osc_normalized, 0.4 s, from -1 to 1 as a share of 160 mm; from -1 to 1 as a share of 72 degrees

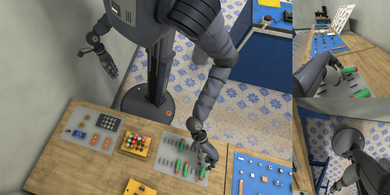R 175 -112 71, 9 92 -37, -8 -36 -93, 96, tips 15 -12 123, 21 106 124, 4 106 125, -13 107 122, -28 104 102. L 226 568 47, 56 29 -77, 38 -92 -7, 5, tips 15 -32 123, 16 -60 125, 7 -44 70, -9 -41 62, -21 -40 56. Base. Camera 424 392 847, -31 -30 -90, -68 73 -1

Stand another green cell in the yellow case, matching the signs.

[0.000, 0.000, 0.000, 0.000, 0.000, 0.000, -1.00, 0.000, 0.000, 0.000, 0.000, 0.000, 0.000, 0.000, 0.000, 0.000, 0.000, 0.000, 0.000, 0.000, 0.000, 0.000, 0.165, -0.303, 0.313, 0.116, 0.257, -0.219, 1.00, 0.007, -0.032, -0.010, 0.004, 0.024, -0.005, 0.001, -0.001, -0.017, -0.001, -0.006, -0.020, -0.003, 0.002, -0.014, 0.000, 0.000, 0.000]
